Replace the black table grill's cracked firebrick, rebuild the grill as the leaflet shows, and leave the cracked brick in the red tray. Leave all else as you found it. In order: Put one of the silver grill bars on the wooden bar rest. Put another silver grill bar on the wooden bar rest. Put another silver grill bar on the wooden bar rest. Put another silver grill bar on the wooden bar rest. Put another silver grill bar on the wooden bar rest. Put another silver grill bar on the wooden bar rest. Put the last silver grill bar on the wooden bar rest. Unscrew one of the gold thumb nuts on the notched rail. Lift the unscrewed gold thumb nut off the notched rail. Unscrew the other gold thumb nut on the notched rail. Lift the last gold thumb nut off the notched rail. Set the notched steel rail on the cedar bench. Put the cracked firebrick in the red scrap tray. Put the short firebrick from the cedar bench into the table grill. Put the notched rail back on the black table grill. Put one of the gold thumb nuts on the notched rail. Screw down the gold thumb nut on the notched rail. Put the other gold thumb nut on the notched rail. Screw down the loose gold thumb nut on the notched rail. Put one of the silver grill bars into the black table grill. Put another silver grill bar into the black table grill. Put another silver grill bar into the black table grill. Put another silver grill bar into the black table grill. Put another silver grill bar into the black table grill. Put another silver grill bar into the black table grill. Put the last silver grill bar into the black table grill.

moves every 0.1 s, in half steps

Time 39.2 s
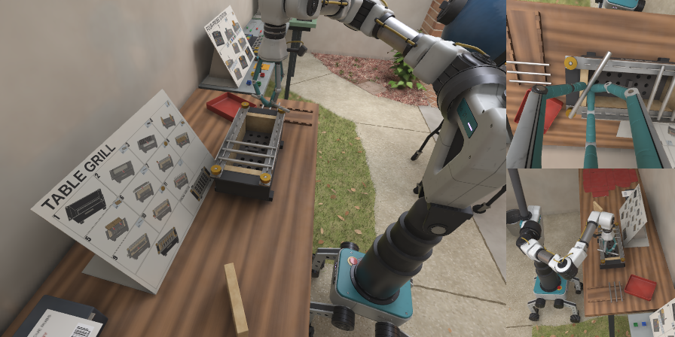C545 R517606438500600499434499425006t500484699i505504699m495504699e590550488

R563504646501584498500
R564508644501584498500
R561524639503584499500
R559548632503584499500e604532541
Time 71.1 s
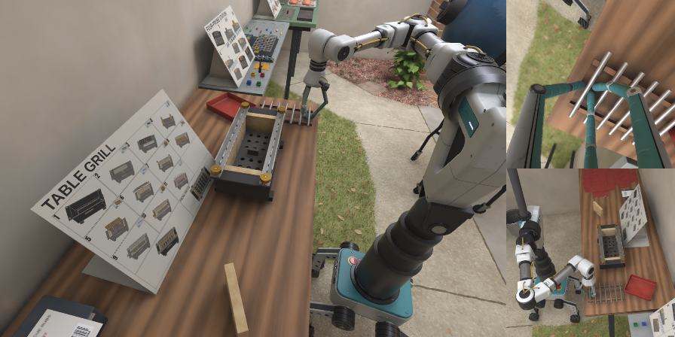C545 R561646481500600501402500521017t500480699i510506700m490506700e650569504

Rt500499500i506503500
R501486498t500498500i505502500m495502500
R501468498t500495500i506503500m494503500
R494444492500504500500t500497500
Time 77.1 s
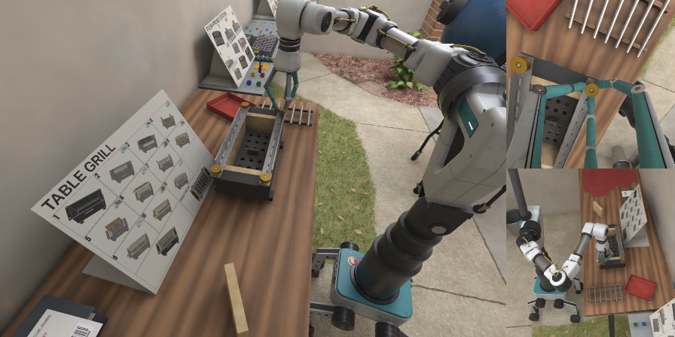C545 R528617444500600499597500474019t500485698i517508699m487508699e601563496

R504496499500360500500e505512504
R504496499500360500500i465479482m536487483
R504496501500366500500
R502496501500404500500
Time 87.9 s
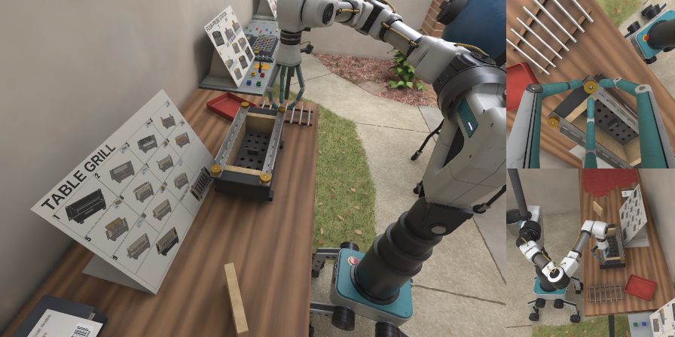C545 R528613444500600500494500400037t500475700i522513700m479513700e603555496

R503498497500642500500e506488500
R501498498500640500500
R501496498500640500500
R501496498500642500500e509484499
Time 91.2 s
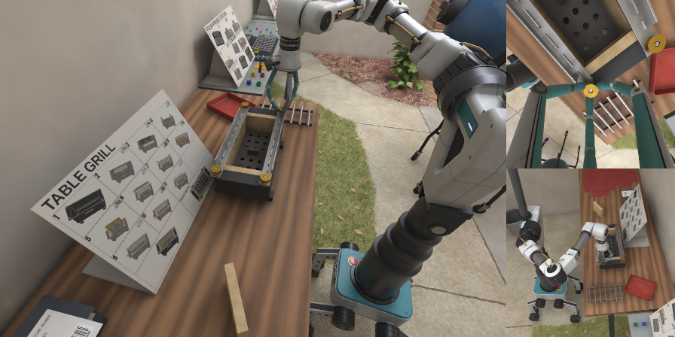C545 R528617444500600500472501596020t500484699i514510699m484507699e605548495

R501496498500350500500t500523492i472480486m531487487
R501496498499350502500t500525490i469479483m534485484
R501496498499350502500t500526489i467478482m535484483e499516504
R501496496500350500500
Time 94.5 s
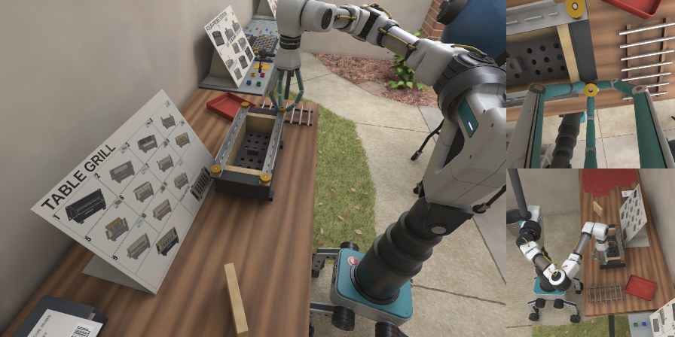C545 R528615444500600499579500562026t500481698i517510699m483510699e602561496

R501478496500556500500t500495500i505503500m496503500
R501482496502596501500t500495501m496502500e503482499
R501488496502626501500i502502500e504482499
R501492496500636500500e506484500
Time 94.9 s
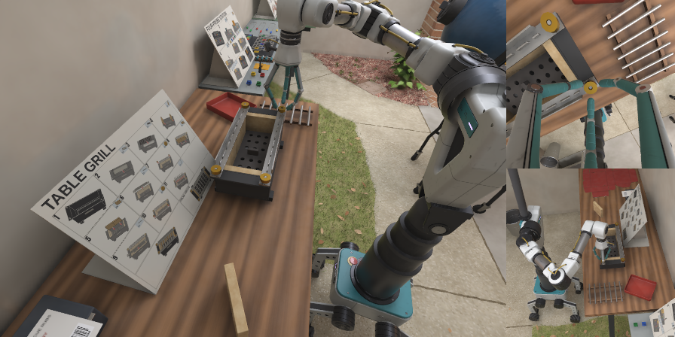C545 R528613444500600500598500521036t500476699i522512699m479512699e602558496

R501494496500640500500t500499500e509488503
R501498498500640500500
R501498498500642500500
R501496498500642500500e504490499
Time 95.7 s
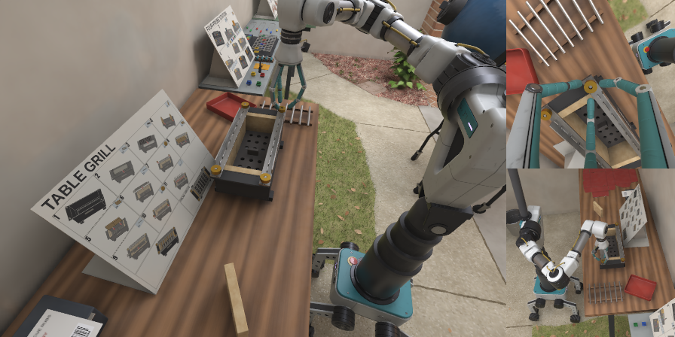C545 R528612444500600500513500401036t500475699i521513699m479512699e603554496

R501498496501642498500
R501498496500642500500
R501498498500642500500
R501498498500640500500e511480500
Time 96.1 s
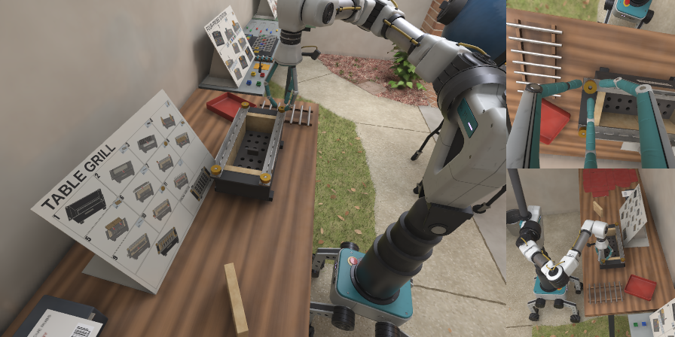C545 R528612444500600500436500423036t500475699i521513699m479512699e603552495

R501498498500640500500
R501496496500642500500
R501496496500642500500e508488501
R501498498500642500500
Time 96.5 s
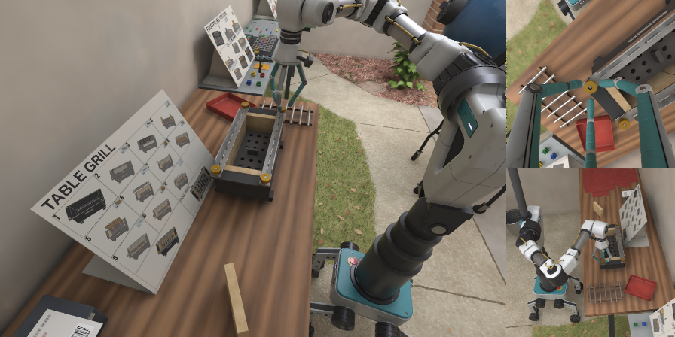C545 R528612444500600500400500496036t500475699i521513699m479512699e604549495

R501498498500640500500e505484498
R501498496500640500500
R501498496500640500500
R503496497500642500500e509484499
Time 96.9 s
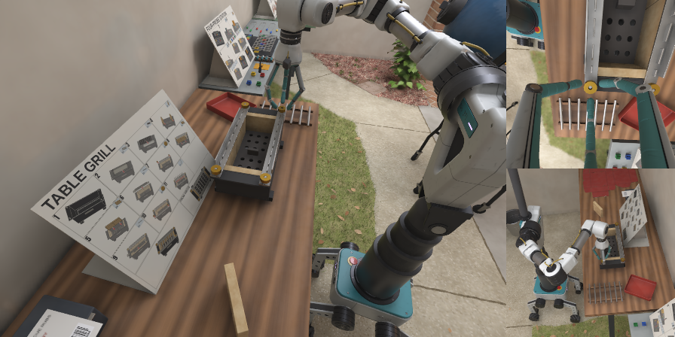C545 R528612444500600499429500570036t500475699i521513699m479512699e605546494

R503496497500642500500
R501498496500642500500
R501504498500640500500e505486498
R501512498500634500500
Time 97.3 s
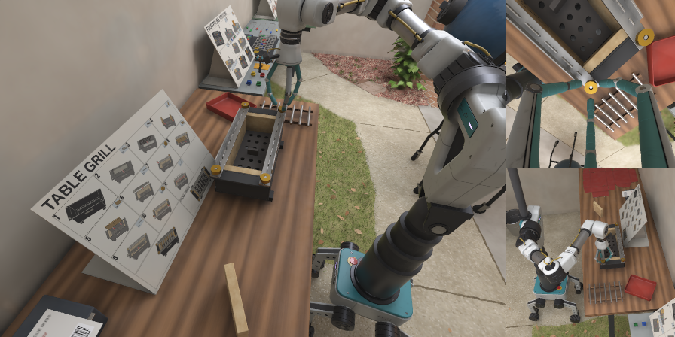C545 R528613444500600499504501600036t500475699i521513699m479512699e605543494

R501518498500602500500
R501520496500566500500
hold
R501506496
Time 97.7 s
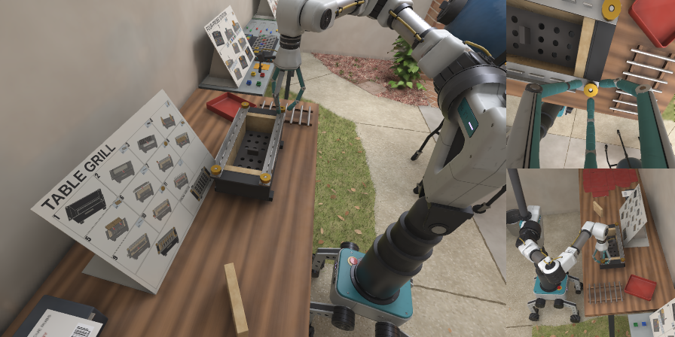C545 R528616444500600499549501587036t500475699i521513699m479512699e606543494

R503500497502504501500
hold
hold
hold
R501498498500498500500t500505500i496497500m503498500
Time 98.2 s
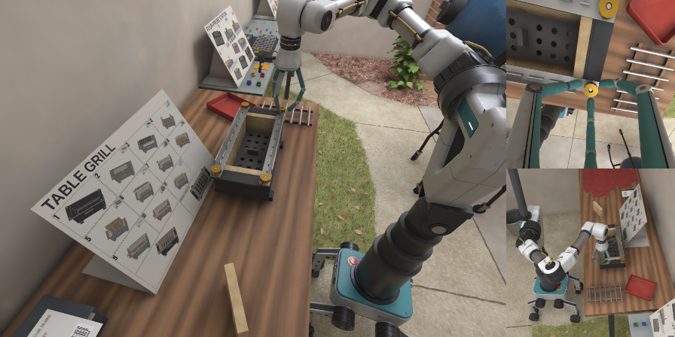C545 R528616444500600500551500586036t500475699i521513699m479512699e606543494

R501498498500494500500
R501498498500492500500t500505500i496497500m503498500
R501498496500488500500t500505500i496498500m503498500
R501496496500482500500t500505500i496498500m503498500
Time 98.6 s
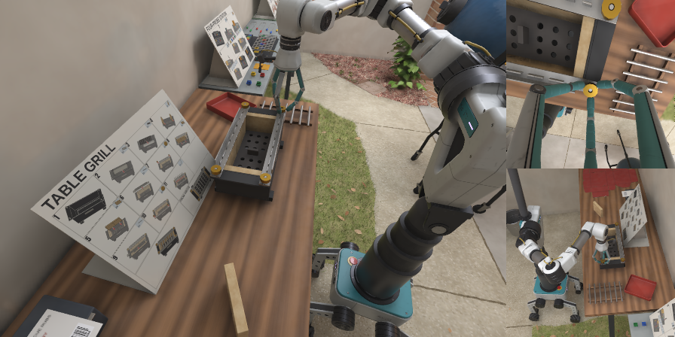C545 R528616444500600500547500588026t500481700i517510699m483510699e606543494

R501498496500468500500t500499500i500501500m503498500
R501498496500434500500t500499500i501500500m504498501e503506503
R501498496500398500500t500511496i488492495m511494496
R501496498500374500500t500520493i477486491m521488491
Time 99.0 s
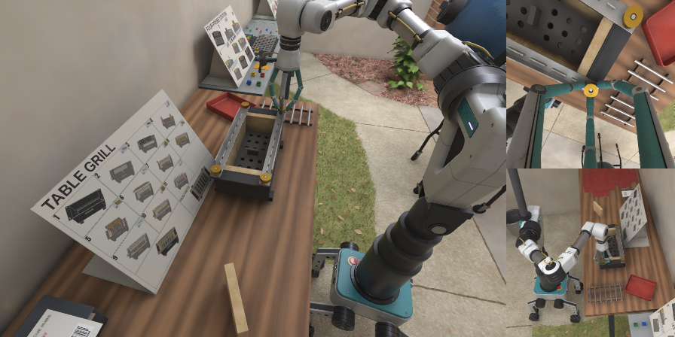C545 R528616444500600499516500599023t500483699i516510699m485507700e605544494

R501496498500364500500m521490491e499516504
R501496498500362500500t500518494i477484490m525490490
R501496498499360502500t500521493i474481488m529489488
R501496498499360502500t500523491i471479485m532488485e501516504
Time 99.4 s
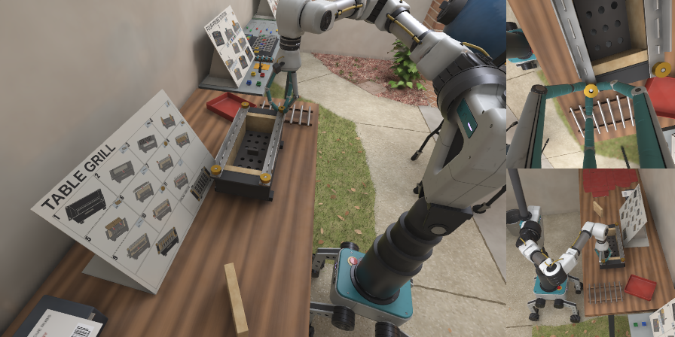C545 R528616444500600500440500580020t500484698i514510699m484505699e605546495

R501496498500360500500t500521493i475481488m529490488
R499496497500360500500t500523492i472479486m532489486
R499496497500360500500t500526490i468477483m535488484
R499496496500360500500m536488484e499518504
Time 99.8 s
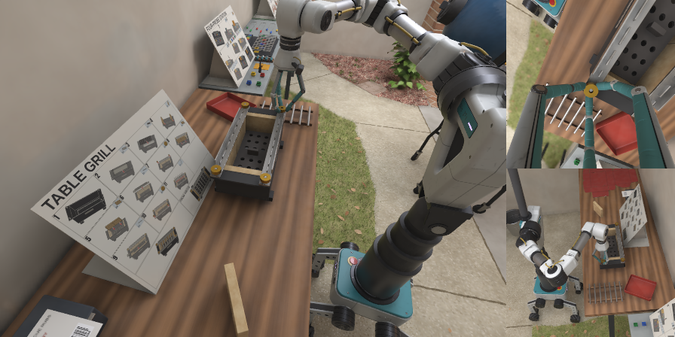C545 R528616445500600500402500521020t500484698i514510699m485505699e604549495

R499496496499360502500
R499496496500360500500e499510502
R499496496500360500500
R500496494500360500500m536489484
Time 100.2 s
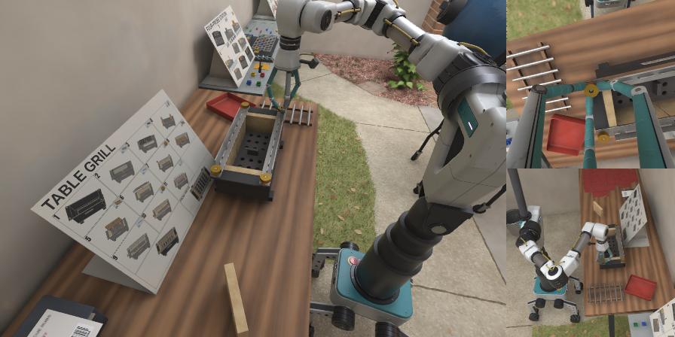C545 R528616445500600499418500443019t500485698i514510699m485506699e604551495

R502496494500360500500
R502496494499360502500e503512503
R502496494499360502500
R502496494500360500500
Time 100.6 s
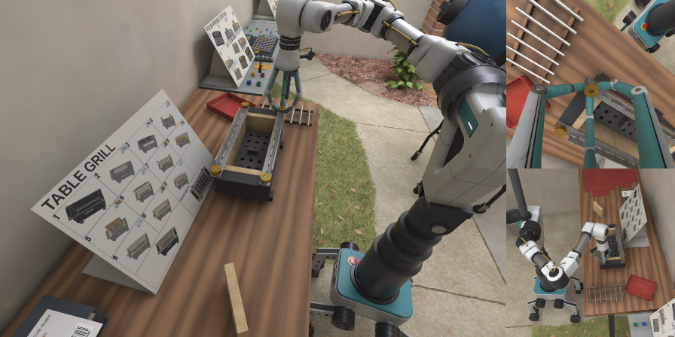C545 R528616445500600499496499400019t500485698i514510699m485506699e603554496

R502496494500360500500i468477483m536490484
R504496495500360500500e501512503
R504496495500360500500
R504496495500360500500
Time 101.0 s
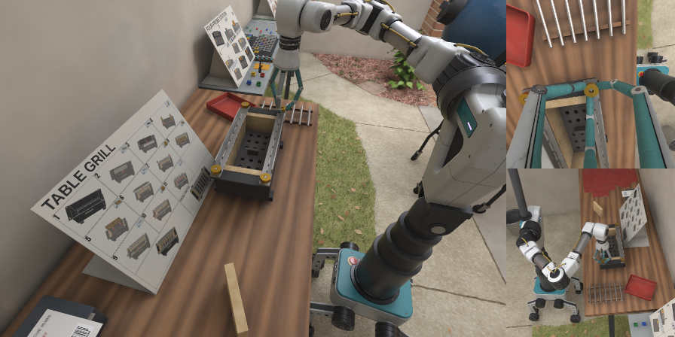C545 R528616444500600499570499429019t500485698i515509699m486507699e603556496

R503496497500360500500
R503496497499360502500e505512504
R505496498499360502500
R504496499499360502500
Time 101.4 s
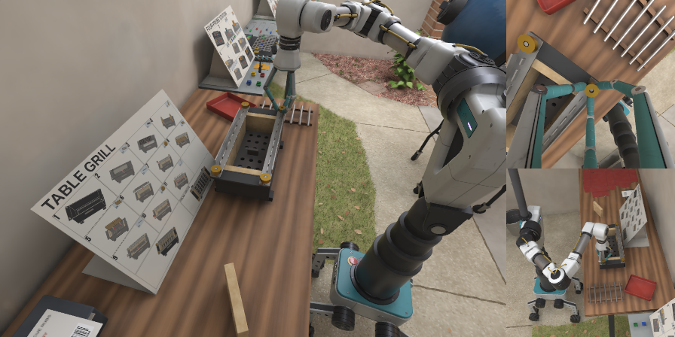C545 R528616444500600499600500493019t500485698i515509699m486507699e602558496

R504496499500368500500
R503496499502406501500
R503496499502448501500
Rt500525491m536490484
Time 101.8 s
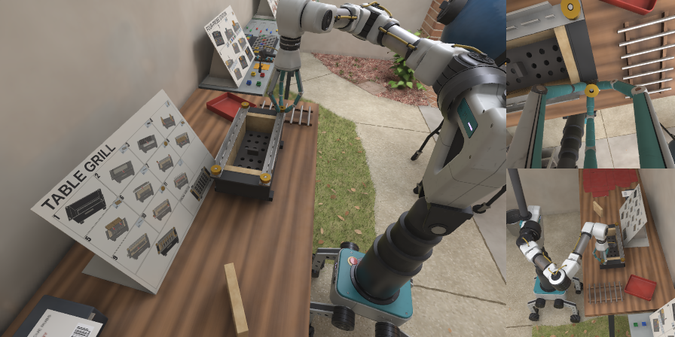C545 R528616444500600500581500559019t500485698i515509699m486507699e602560496

R502496501
R502496501500500500500e506496502
Ri466478483e508494503
hold
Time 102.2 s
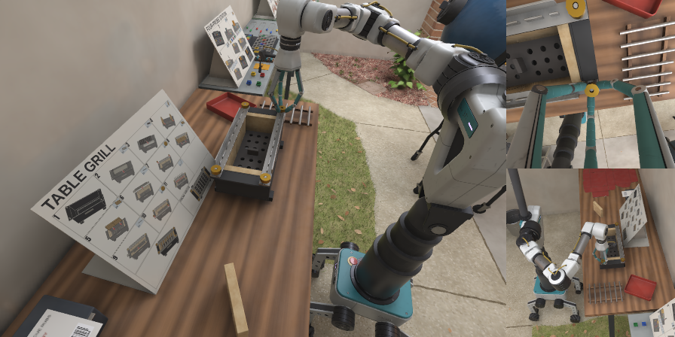C545 R528616444500600500579500562019t500485698i516509699m487508699e602560496

Ri465479483m535488484
hold
Rt500512496i482489493m518494493
R502496501500498500500t500499500i500499500m501500500
R502494501i501500500m499501500
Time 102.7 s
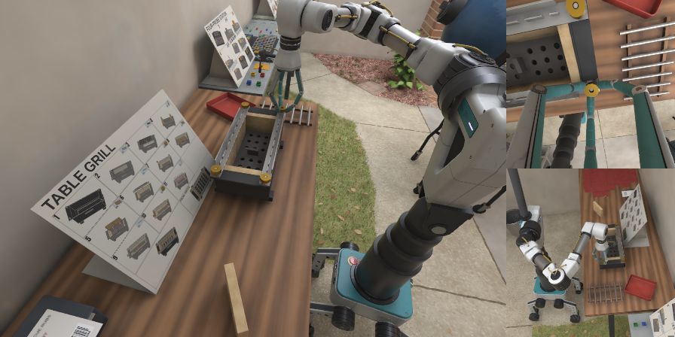C545 R528616444500600500578500562023t500483699i517510699m485508699e602559496

R502492501t500499500i501501500m499501500
R500488500500504500500t500499500i502501500m499502500
R501480498500510500500t500499500i502501500m499502500
R501478498500536500500t500495500i504502500m495503500
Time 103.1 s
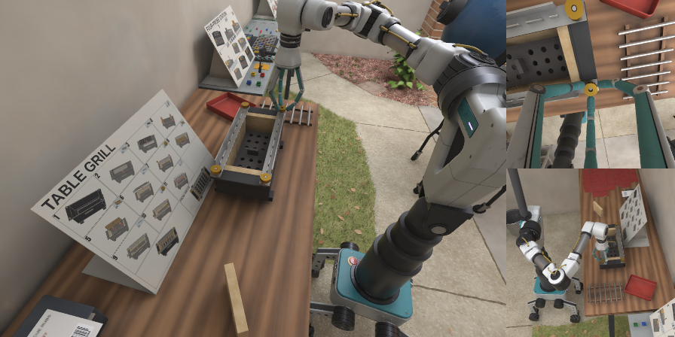C545 R528615444500600499579500561027t500481699i519511700m483510699e602559496

R501478496500578500500t500494500
R501484496501614498500e503482499
R501490496501636498500
R501494496501642498500
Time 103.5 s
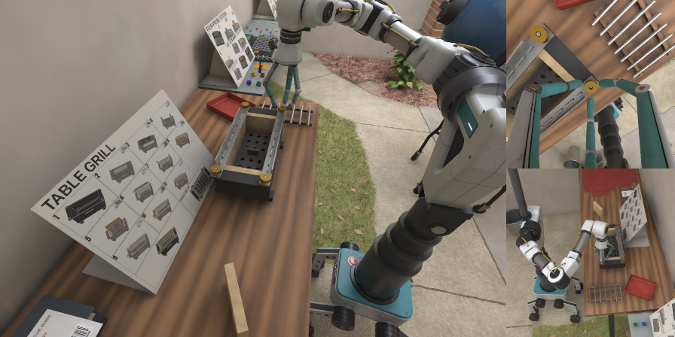C545 R528612444500600499600500510037t500475699i522512700m479512699e602556496

R503496497500644500500
R501498496502644501500
R501498498502644501500e508482501
R501498498500644500500
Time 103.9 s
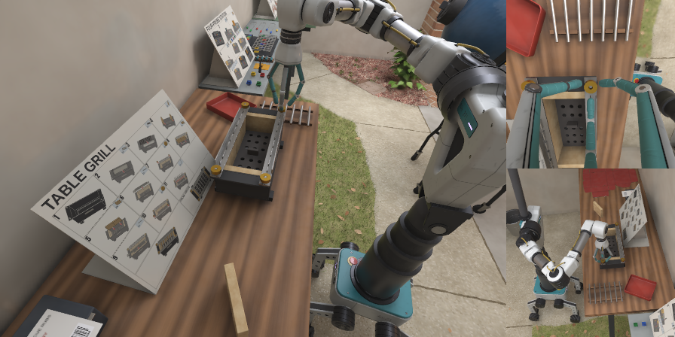C545 R528612444500600500566500425037t500475699i522512700m479512699e603554496

R501496496500644500500
R503498497500644500500e506488500
R501498498500644500500
R501498498500644500500e505482498
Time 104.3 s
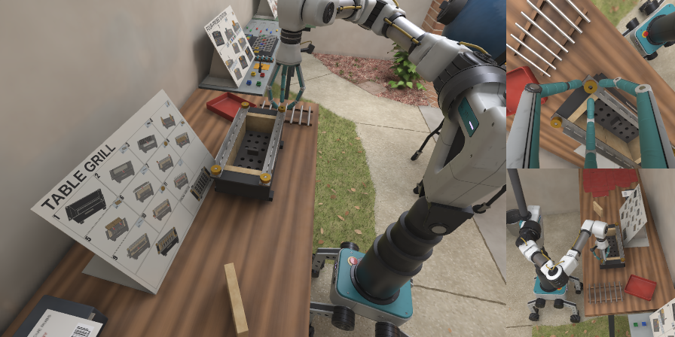C545 R528612444500600500498500400037t500475699i522512700m479512699e604551495

R501498498500644500500
R501496496500644500500
R501496496500644500500
R503500497500644500500e508488501
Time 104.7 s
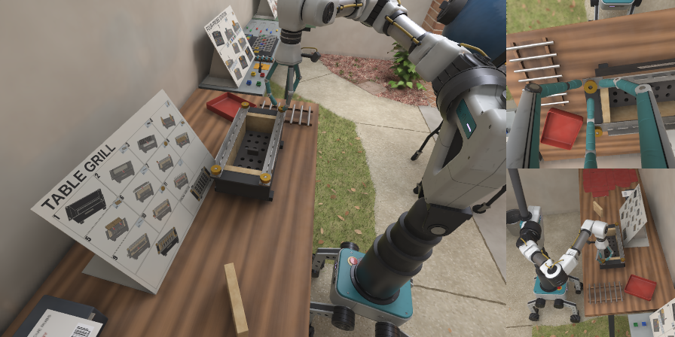C545 R528612444500600500424500435037t500475699i522512700m479512699e604549495

R501508496500644500500
R501514498500624500500
R501522496500586500500e504500501
R501518498500548500500
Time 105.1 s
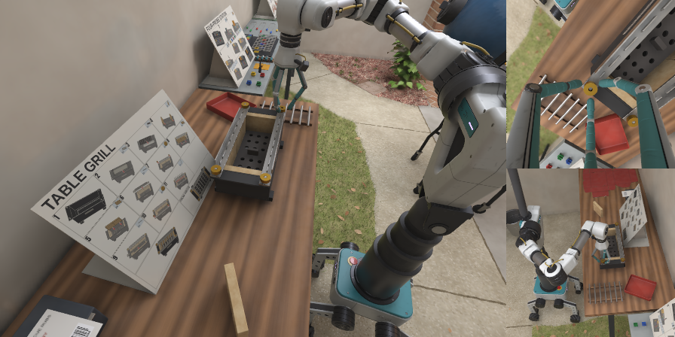C545 R528614444500600500400500502037t500475699i522512700m479512699e604547495

R501510496
R501502496
hold
hold
R501498498500498500500t500504501i496498500m504497500
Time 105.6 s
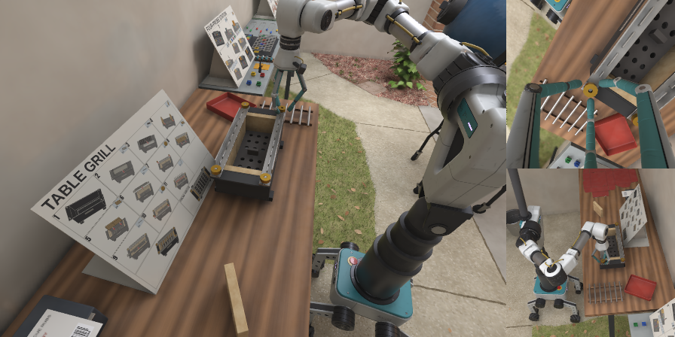C545 R528616444500600500401500511037t500475699i521512700m479512699e605547495

R501498496500496500500
R501496496500492500500t500504500i496498500m504498500
R501496496500488500500t500506500i496498500m504498500
R501498498500480500500t500506500i496498500m504498500
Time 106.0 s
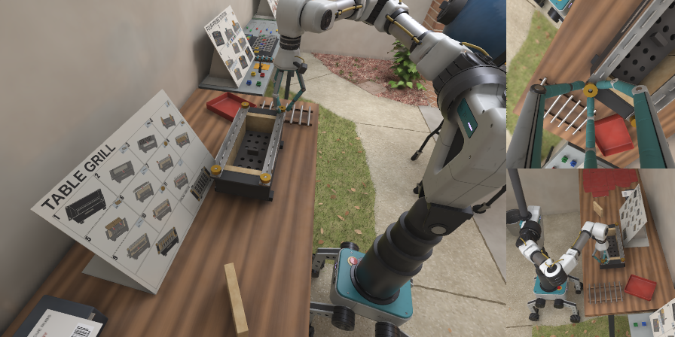C545 R528616444500600500400500508026t500481700i517510699m483510700e605547495

R501498498500468500500t500501500i496498500m501500500
R501498498500434500500t500506498i495497498m506497498
R501498496500400500500t500516495i483489493m519490493e504514506
R501498496500374500500t500521492i476484489m526486489
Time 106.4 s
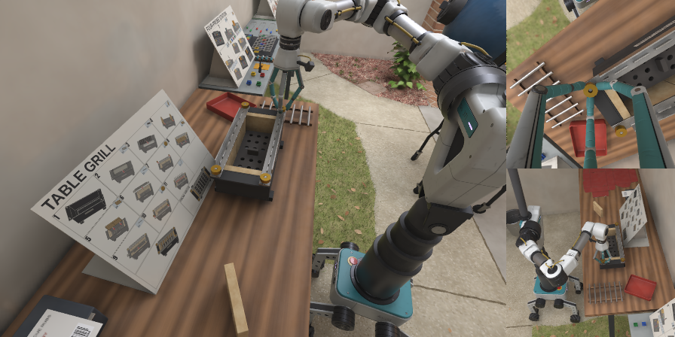C545 R528616444500600500406500466021t500483700i514510699m485509699e604549495

R501496496500364500500
R501496498500360500500i479484490e503514503
R501496498500360500500i479483490
R501496498499360502500t500521493i478482489m526486489
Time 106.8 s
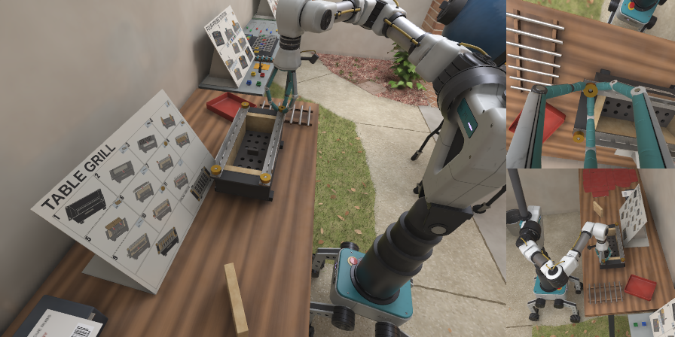C545 R528616444500600499461500408020t500484699i513510699m485509699e604551495

R501496496499358502500t500519494i479482490m524486490e503514503
R501496496500358500500t500520493i477481489m525485489
R501496496502358501500t500519493i479482489m524486489
R501496496502360501500t500522492i476481488m527484488e497514501
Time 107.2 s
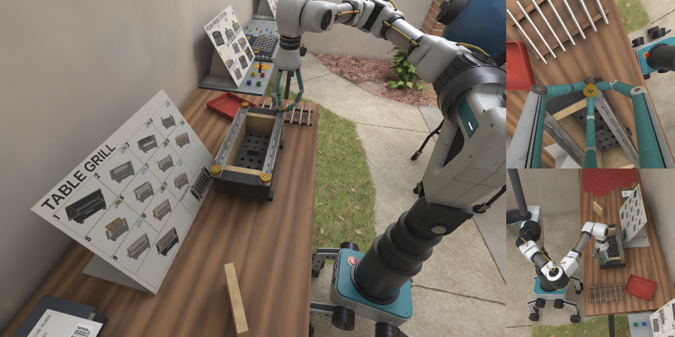C545 R528616444500600500541499409020t500483699i514509699m486509699e603553496

R501496496500360500500t500519494i479482490m524486490
R501496498500360500500t500519493m523486490
R501496498500360500500e501512503
R501496498499360502500t500521493i477481489m525485489
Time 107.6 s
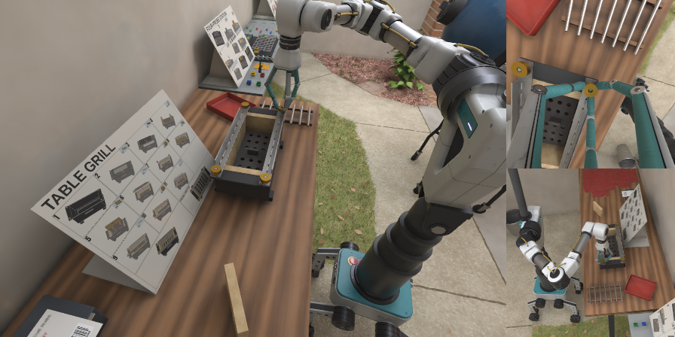C545 R528616444501600500595499468020t500483699i514509699m486509699e603556496

R501496496499358502500
R501498496499358502500t500523491i474480486m528483487e501516503
R501498498500366500500t500526490i470478484m531481485
R501492498500406500500t500527489i469477483m532480484
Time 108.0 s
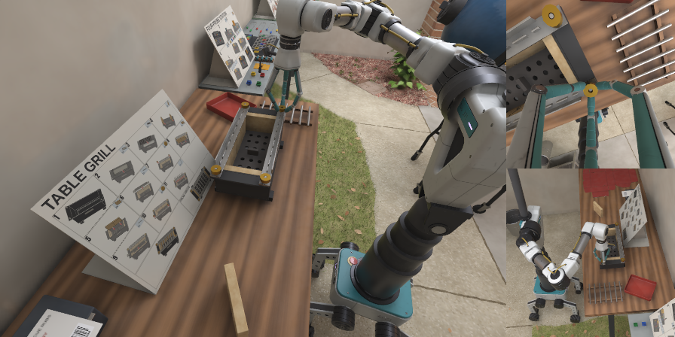C545 R528616444500600500589500546020t500484699i514509699m486509699e602558496

R501488496500450500500m532479484
hold
Rt500520494i478482489m522484490
Rt500519494i479482489m521485490
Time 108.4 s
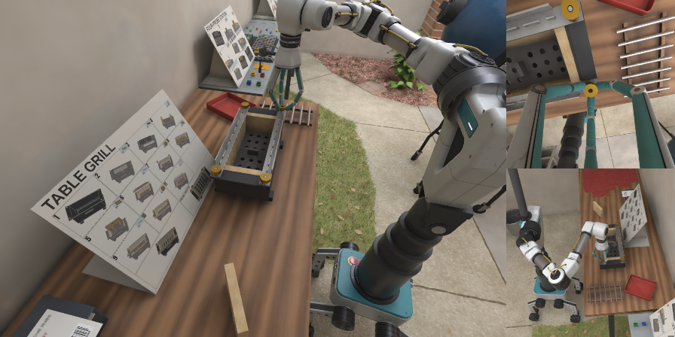C545 R528615444500600499582500557020t500483699i514509699m486509699e602558496

hold
hold
R496478499500502500500
R490462499500508500500
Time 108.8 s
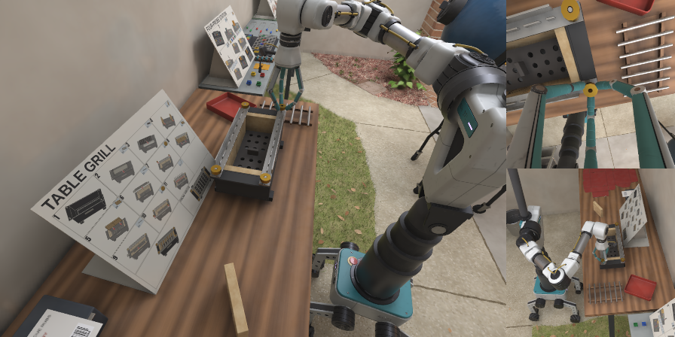C545 R528613445500600499582500557020t500483699i514508699m486509699e602558496

R471460503502528501500
R456472505502550501500t500520493m521485490e474480484
R442486507500566500500e468486482
R438496508500574500500e466492482
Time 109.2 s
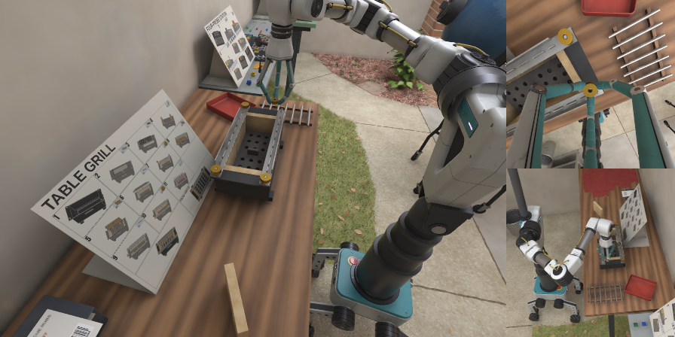C545 R520609446500600499595500531020t500483699i514508699m486508699e598554493

R447516507500574500500e471504486
R460534505502570501500e478512490
R480546503502552501500e494518500
R492546499502530501500e501522504
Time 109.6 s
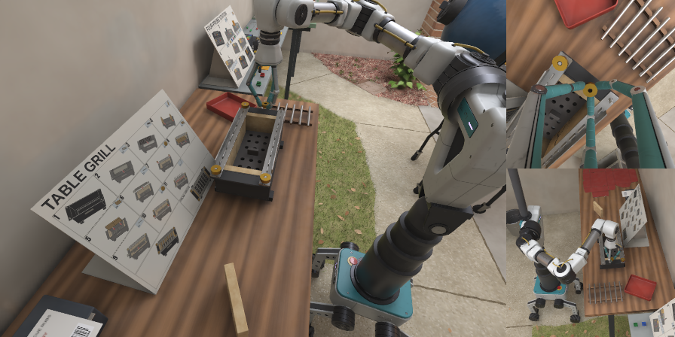C545 R514615447501600499600499494020t500483699i514508699m486508699e593555491

R498532499m520484491e504518506
Re503510503
R501502496
hold
